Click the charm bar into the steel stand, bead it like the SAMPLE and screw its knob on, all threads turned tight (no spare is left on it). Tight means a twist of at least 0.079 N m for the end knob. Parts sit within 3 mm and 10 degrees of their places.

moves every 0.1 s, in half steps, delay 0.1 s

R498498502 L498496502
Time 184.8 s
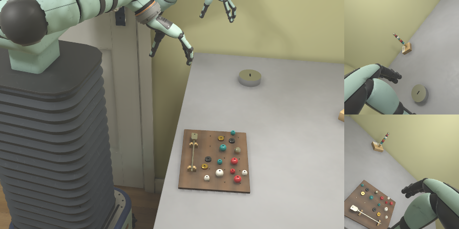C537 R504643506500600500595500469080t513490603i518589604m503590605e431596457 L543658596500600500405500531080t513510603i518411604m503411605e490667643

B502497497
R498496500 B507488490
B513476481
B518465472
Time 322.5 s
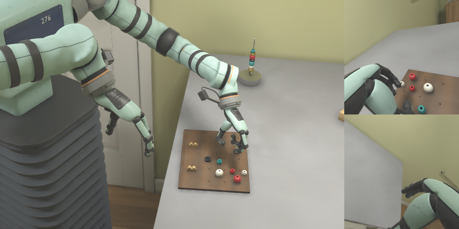C537 R482644423500600500582500443080t513490603i518589604m503590605e398596397 L542708482469591471430499572018t514482591i514439591m505463562e502672574

L490508472498504500500
hold
hold
hold
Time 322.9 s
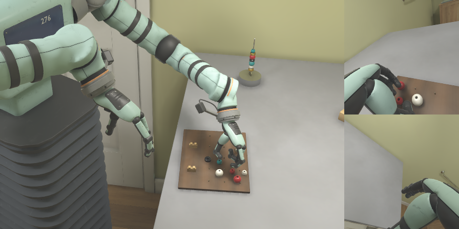C537 R482644423500600500582500443080t513490603i518589604m503590605e398596397 L540710477468591472433500574018t514482591i514439591m505463562e502673571

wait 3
L500498502
hold
hold
L488506496500506498500
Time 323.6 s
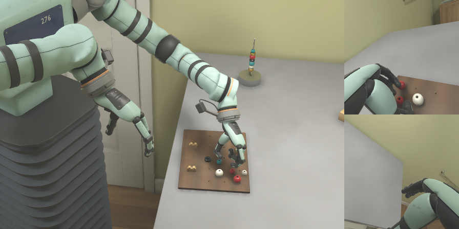C537 R482644423500600500582500443080t513490603i518589604m503590605e398596397 L540710477469591472432500574018t514482591i514439591m505463562e502673571

L482516489500512498500
L482524487500512500500
L484526489500510500500
L489524494
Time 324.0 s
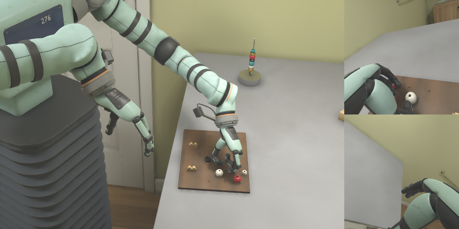C537 R482644423500600500582500443080t513490603i518589604m503590605e398596397 L537715475467591474438500579018t514482591i514439591m505463562e501674568

L492520497
L496510499
L498500502
hold
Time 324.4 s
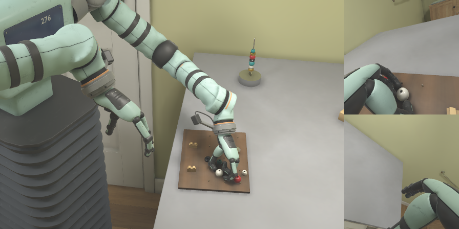C537 R482644423500600500582500443080t513490603i518589604m503590605e398596397 L536719474467591475439500579018t514482591i514439591m505463562e500675567

hold
Lt500497500i500502500
L500498500t501495500i501505500
hold
Li500504501
Li500504501
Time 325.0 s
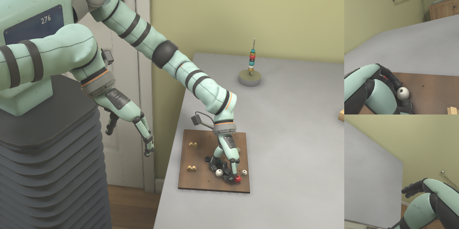C537 R482644423500600500582500443080t513490603i518589604m503590605e398596397 L536719474467591475439500579012t515478591i515443591m505463562e500675567

Lt500499500i500505500
Lt500498500i501505500
Lt499501499i500501499
Lt500498498i501502498m500500499
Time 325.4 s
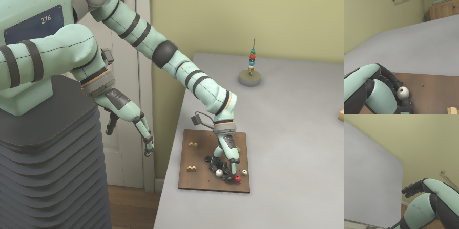C537 R482644423500600500582500443080t513490603i518589604m503590605e398596397 L536719474467591475439500579009t515477591i515447592m505463562e500675567

Lt500496498i501504497m500500497
hold
Li500504499m500500497
Lt500496499m500500497
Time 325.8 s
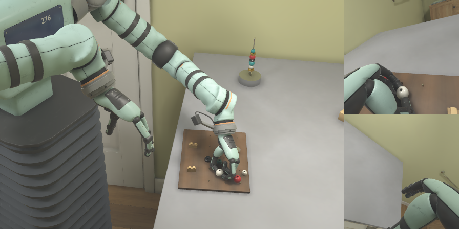C537 R482644423500600500582500443080t513490603i518589604m503590605e398596397 L536719474467591475439500579008t514476590i515447591m505463559e500675567

hold
Lt501497499i501505498m500500497
hold
hold
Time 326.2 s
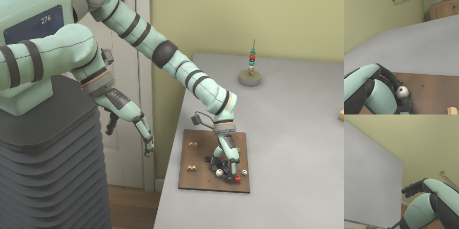C537 R482644423500600500582500443080t513490603i518589604m503590605e398596397 L536719474467591475439500579008t514476590i515447591m505463556e500675567

Lm500500498
hold
hold
L498494502
L498480502
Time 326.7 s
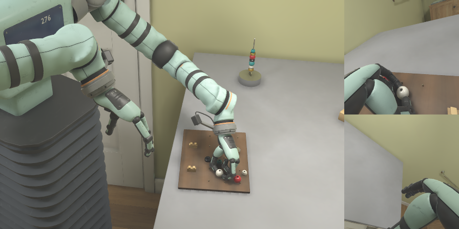C537 R482644423500600500582500443080t513490603i518589604m503590605e398596397 L536719474467591475439500579008t515476590i515447591m506463554e500675567

L501462506
L508452528500496500500
L515450555500490500500
L522456577498488502500e498488564
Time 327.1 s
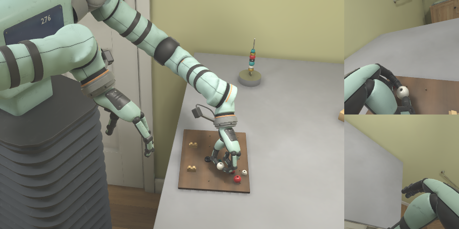C537 R482644423500600500582500443080t513490603i518589604m503590605e398596397 L537713477467591474438500579008t515476590i515447591m506463554e502673571

L526464589498486502500
L527466594500484500500
L527466594502486500500
L528466592502486500500
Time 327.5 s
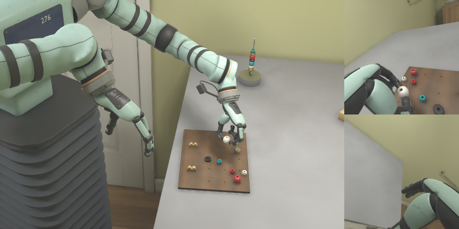C537 R482644423500600500582500443080t513490603i518589604m503590605e398596397 L543704495471591470430501571008t515476590i515447591m506463554e501670587

L528466592500486500500
L528466592500484502500
L528466592500484502500e483470556
L528466592500486500500e481470552
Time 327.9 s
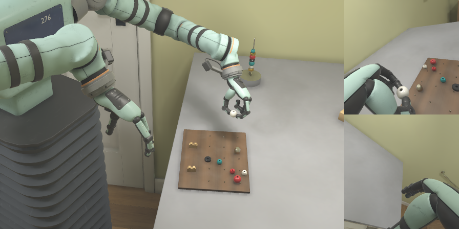C537 R482644423500600500582500443080t513490603i518589604m503590605e398596397 L551696518474591467421500561008t515476590i515447591m506463554e497661606

L528466592500486500500e482466550
L528466592500484500500e480466545
L528466592502484500500
L526466589502486500500
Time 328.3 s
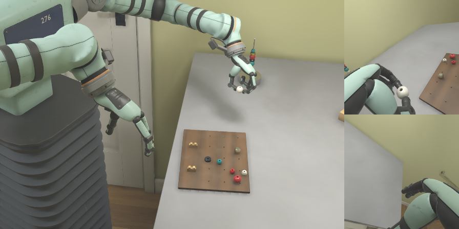C537 R482644424500600500582500443080t513490603i518589604m503590605e398596397 L557690536478591464415501553008t515476590i515447591m506463554e493655615

L526466589500486500500
L526466591500484500500
L528466592502484500500
L528466590502484500500
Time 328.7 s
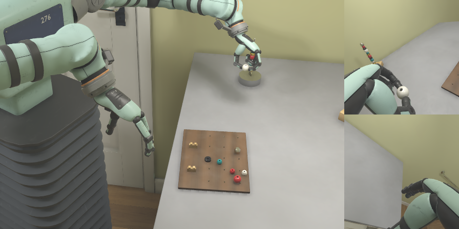C537 R482644424500600500582500443080t513490603i518589604m503590605e398596397 L564683557482591461409500542008t515476590i515447591m506463554e488647623

L526466589500484500500e490484515
L526468587500486500500
L524474587502486498500
L525482585502484498500
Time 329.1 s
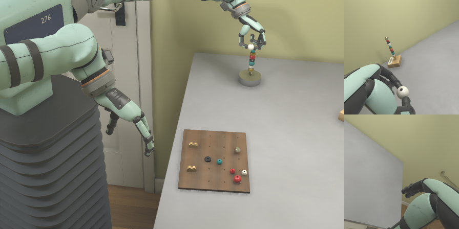C537 R482644424500600500582500443080t513490603i518589604m503590605e398596397 L571676577487590459405500532008t515476590i515447591m506463554e486643627

L522492577502486500500
L517498559502490500500
L512500540500492500500
L505500521
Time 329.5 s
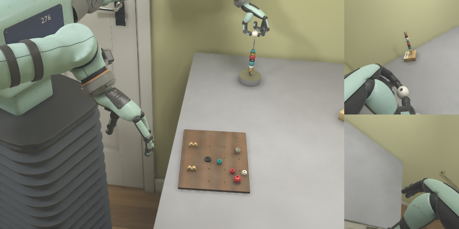C537 R482644424500600500582500443080t513490603i518589604m503590605e398596397 L577674595491591459402500521008t515476590i515447591m506463554e486641627

hold
L496496499502498498500
hold
hold
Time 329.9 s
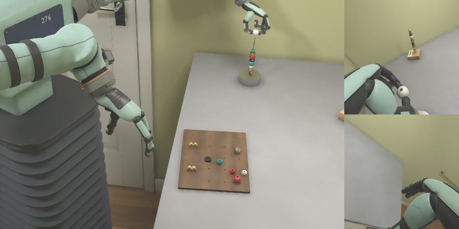C537 R482644424500600500582500443080t513490603i518589604m503590605e398596397 L577675597492591459402500519008t515476590i515447591m506463554e485641627

hold
hold
L496496497
hold
hold
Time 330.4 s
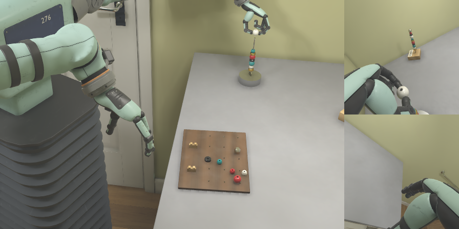C537 R482644424500600500582500443080t513490603i518589604m503590605e398596397 L577675596492591459402500519008t515476590i515447591m506463554e485641627

hold
L496506501
L496516501
L496516501
L496512499
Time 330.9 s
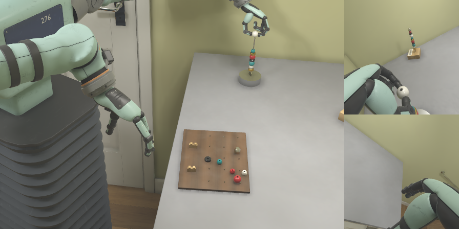C537 R482644424500600500582500443080t513490603i518589604m503590605e398596397 L577678597492591459402500519008t515476590i515447591m506463554e485643627

L496506499
hold
hold
hold
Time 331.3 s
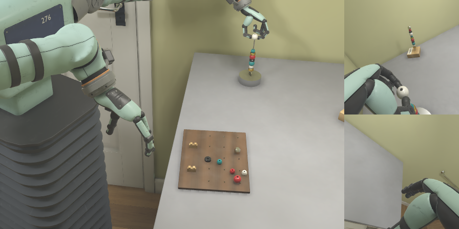C537 R482644424500600500582500443080t513490603i518589604m503590605e398596397 L577679597492591459402500519008t515476590i515447591m506463554e485643627

hold
hold
L496506499
L496518499
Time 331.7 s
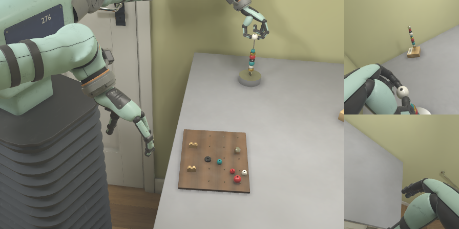C537 R482644424500600500582500443080t513490603i518589604m503590605e398596397 L577679597492591459402500519008t515476590i515447591m506463554e485644627

L496530499
L496534499
L496528499
L496516499500500500500
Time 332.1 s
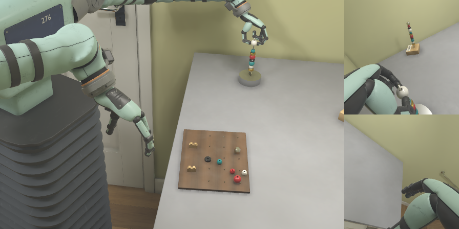C537 R482644424500600500582500443080t513490603i518589604m503590605e398596397 L577686597492591459402500520007t515475590i515447591m506463554e485647626

L496506497
hold
hold
L496496499t500497498i501504499m500499499
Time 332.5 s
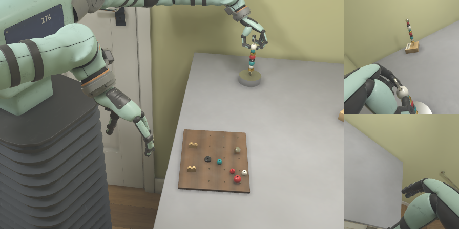C537 R482644424500600500582500443080t513490603i518589604m503590605e398596397 L577689597492591459402500520007t515475590i515447591m506463554e485649625

Lt500497499i500503500
Lt500499500i500501500m500500499
L496494499t500501500i500500499m500501501
L496492499t500502500i500499499
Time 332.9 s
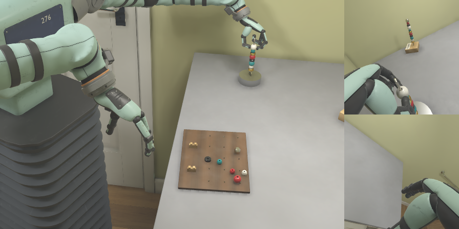C537 R482644424500600500582500443080t513490603i518589604m503590605e398596397 L577689597492591459402500520008t515475590i515446592m506462553e485649625

L496488499t500503500i500499499
L497474504t500503501i500498500
L499456508t499504500i499495500m500500501
L497430508m500500505
